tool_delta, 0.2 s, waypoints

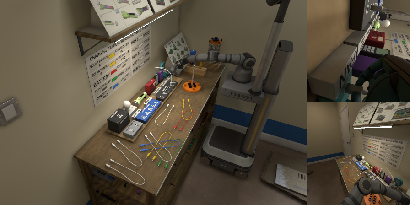R 112 944 1707, -73 61 31, -46 -10 -88, 3, tips 12 27 91, 15 48 93, 5 37 52. Base. Camera 1002, 0 60 80, 100 0 0

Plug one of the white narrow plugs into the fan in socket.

R499500499500500500497t507525484i506477481m500500500 B500500500
